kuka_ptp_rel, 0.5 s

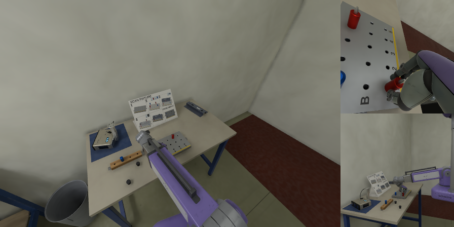R joints -19 80 64 -30 -101 125, 541 62 50, 1 -1 -100, -29 -96 1, 18, tips 15 31 122, 25 64 123, 7 63 123, -8 29 65, -16 31 56. Torso joints 709. Base. Head -16 39. Camera 38 148 840, 74 -22 -63, -28 -96 0

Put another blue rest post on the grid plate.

PTP_REL {A1 -0.47, A2 3.98, A3 -5.4, A4 -1.02, A5 -2.66, A6 -3.44}
GRIP(33.7)
SET_thumb({thumb_x -0.1, thumb_y -6.2, thumb_z 0.0})
SET_index({index_x -0.3, index_y 7.6, index_z 0.5})
SET_middle({middle_x -0.1, middle_y 8.4, middle_z 0.2})
SET_ring({ring_x -1.0, ring_y 0.9, ring_z 7.3})
SET_little({little_x -0.9, little_y 0.5, little_z 9.6})
